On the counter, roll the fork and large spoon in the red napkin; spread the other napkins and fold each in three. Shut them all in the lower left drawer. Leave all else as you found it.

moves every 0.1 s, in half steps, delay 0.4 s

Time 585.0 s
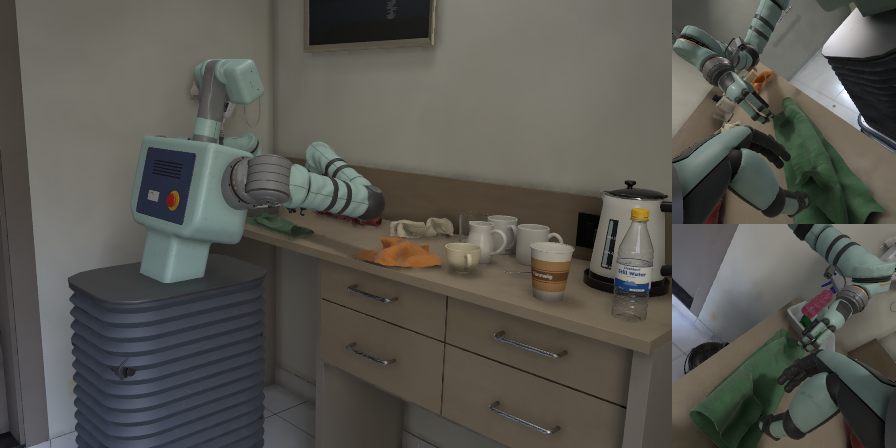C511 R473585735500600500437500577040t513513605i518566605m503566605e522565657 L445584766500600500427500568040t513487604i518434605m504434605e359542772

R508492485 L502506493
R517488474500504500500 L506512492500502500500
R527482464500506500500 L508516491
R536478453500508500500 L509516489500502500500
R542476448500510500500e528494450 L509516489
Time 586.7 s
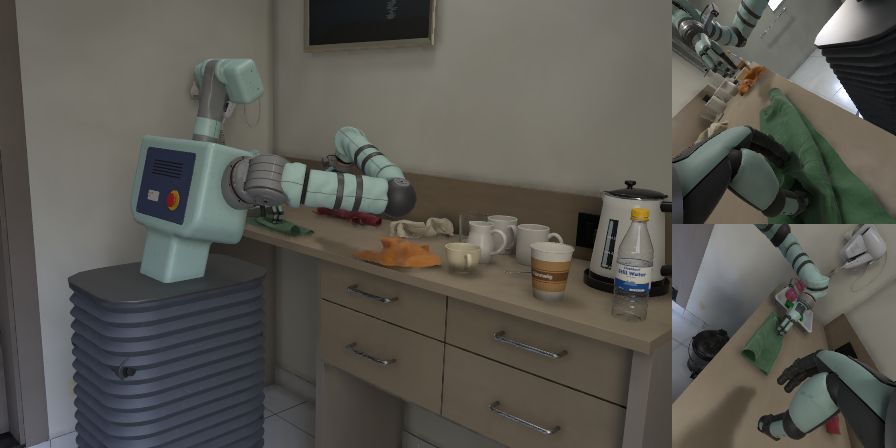C511 R500570702500600501456499590040t513513605i518566605m503566605e538555618 L449598763500600500429500571040t513487604i518434605m504434605e362551772

R499498498
hold
hold
R500498500 Lm499499501
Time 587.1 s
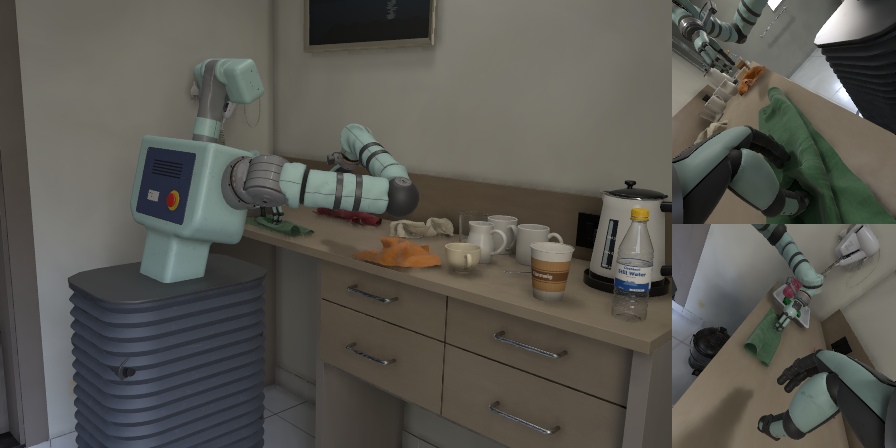C511 R502570699500600500457500590040t513513605i518566605m503566605e538554616 L449599763501600500429500571040t513487604i518434605m504434605e362551772

hold
hold
R499498498 Lt500499501
hold
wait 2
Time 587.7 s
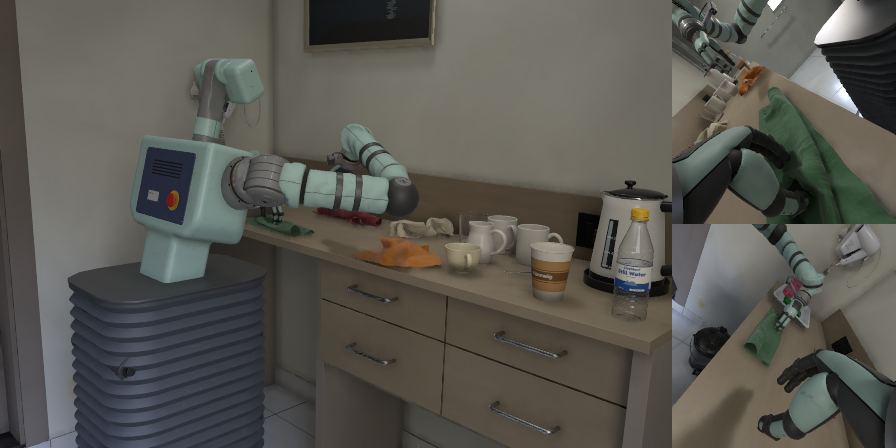C511 R502570699500600500457500590040t513513605i518566605m503566605e538554616 L449598763501600500429500571040t513487605i518434605m503434605e362551772

R519494476500504500500 L496500501t500505500i501494500m500493501
R539490450500508500500 L494500502t500513499i501487499m500486500
R547490441500510500500 L494500502t500519498i500484499m501481499
R547494441500510500500 L495500504t500519498i500490500m501482499
R547496441500508500500 L495500504m501486498
R548496443500508500500e484492432 L494500502t500502500m500492499
R547494444500510500500e482490436 L494498502t500496501i500502500m500496500
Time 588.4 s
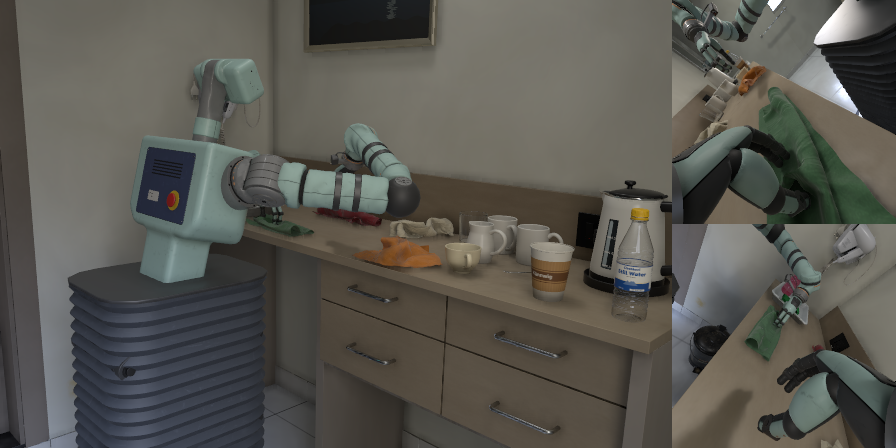C511 R508569692500600500461500592040t513513605i518566605m503566605e537552605 L449598763501600500429500571053t513493605i518426605m503428606e362551772

R545496442500510500500e478482437 L495498504t500489502i500506501m500505501
R545496442497510500500e476480442 L494498505t501484502i499509501m500509501
R544494444497510500500e474478446 L494498505t501482501i499511501m500510501
R539496450500508500500e476482457 L494500502
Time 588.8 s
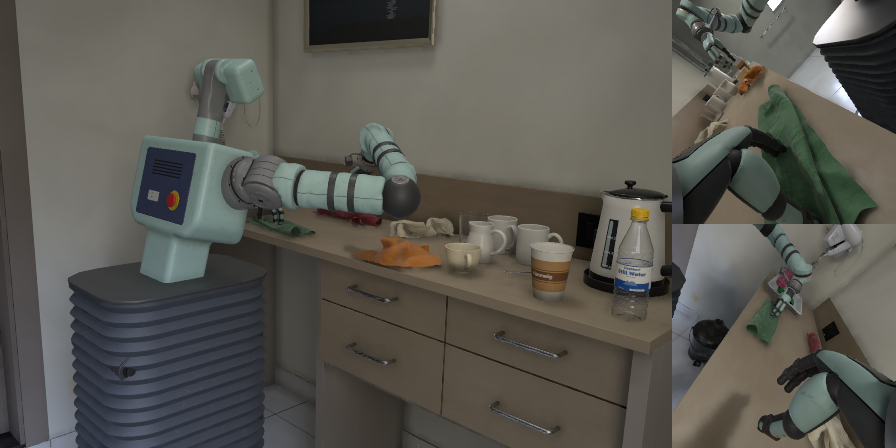C511 R518568680500600501467499594040t513513605i518566605m503566605e534550588 L448599764501600500429500571079t512506604i518418605m504412604e361551772

R533498461499506498500e481488466 L494500502t500492500m500504501
R522498473499504498500e489496481 Lt500497499i500503499m500504500
R513496484e494496490 Lm500504500
R505496490e499500498 Lt500500499m499504499
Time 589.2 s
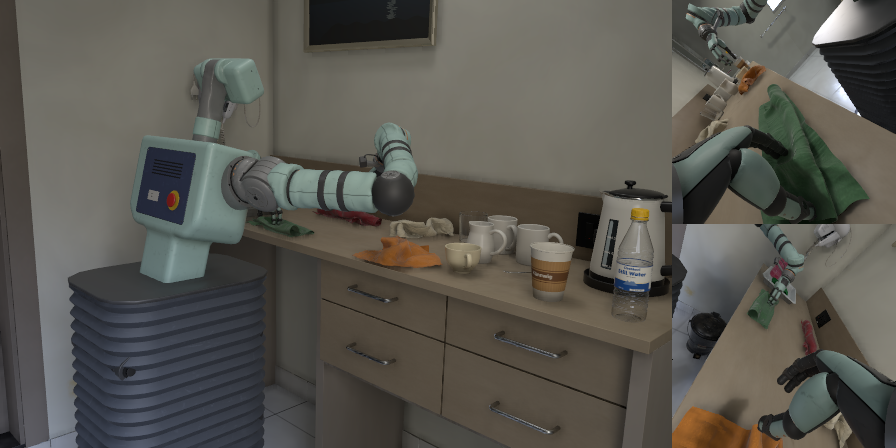C511 R527568669499600500474499596040t513513605i518566605m503566605e529546578 L447598765500600501429500571060t513495606i517426606m504419605e360550772

Re501504502 Li500502500m499505500
R497498500500502500500
hold
Lm500502500
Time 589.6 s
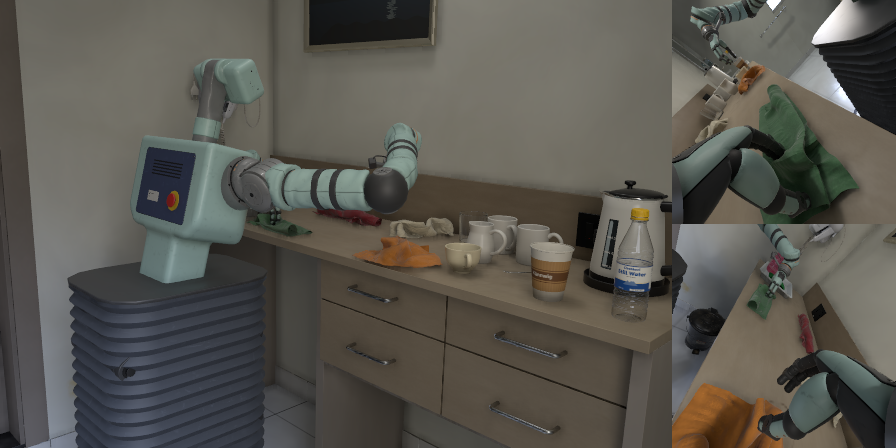C511 R533568663500600501477499597040t513513605i518566605m503566605e526544572 L446598766500600501429500571049t513489605i517431605m504423605e360550772

hold
hold
hold
R497496497
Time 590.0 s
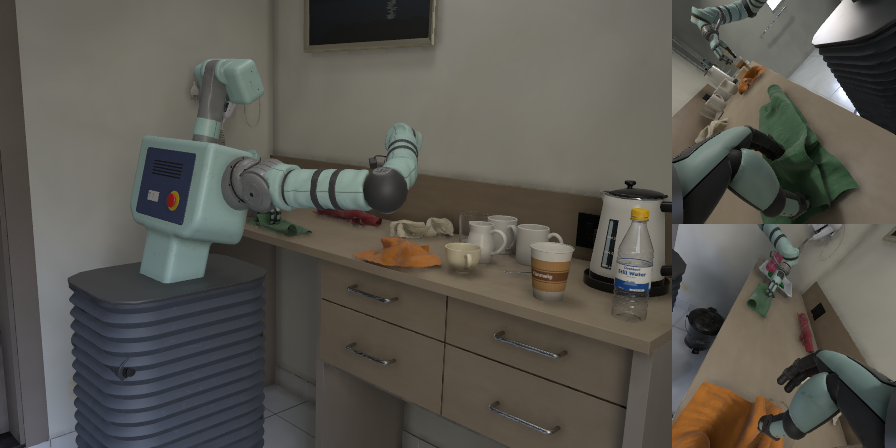C511 R533568662500600500477500597040t513513605i518566605m503566605e525544572 L446599766500600501429500571046t513489604i517433605m503428605e360550772

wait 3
L499482498
L500462497
L508450491500496500500m500501500
R497498497 L513446484500490500500t500506500i501493500m500498500
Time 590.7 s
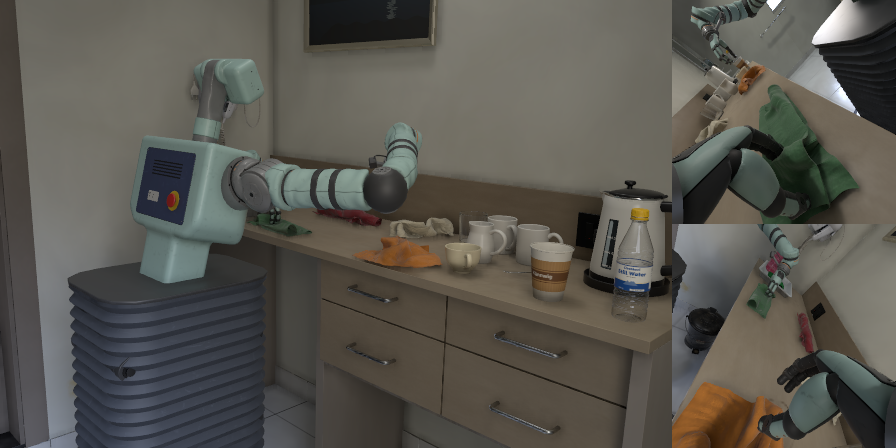C511 R533568662500600500477500597040t513513605i518566605m503566605e525544572 L446599766500600501429500571046t513489604i517433605m503428605e360550772

L519444476500488500500t500512500i501488500m500492500e514474504
L524448469500486500500t500512500i500488500m500491500
L522456473500486500500
L519464479499490498500i500497500
